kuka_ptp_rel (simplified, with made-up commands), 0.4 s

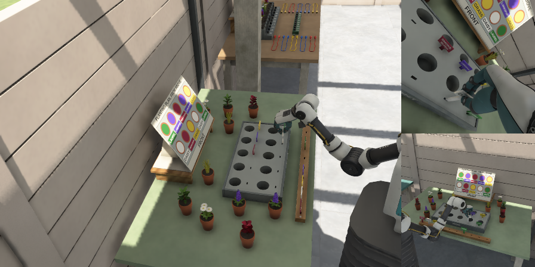R joints 38 10 97 10 -92 -22, 597 -299 83, 10 -24 -97, 95 32 2, 0, tips 15 39 124, 24 52 125, 7 54 125, -10 42 56, -22 42 51. Torso joints 343. Base. Camera 49 994 1161, 50 -61 -61, -81 -57 -9

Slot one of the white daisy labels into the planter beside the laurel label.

PTP_REL {A1 -2.61, A2 -0.64, A3 0.94, A4 -2.37, A5 4.04, A6 2.27}
